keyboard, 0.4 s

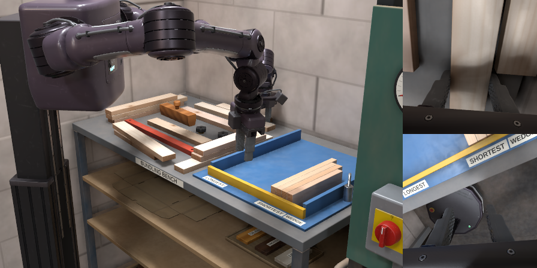R 105 508 1201, -4 99 12, 36 13 -93, 43. L 231 669 1856, 0 100 0, 74 0 67, 49. Base. Camera 685, 0 36 93, 100 1 0

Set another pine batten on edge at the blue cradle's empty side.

L> a14 s11 x10
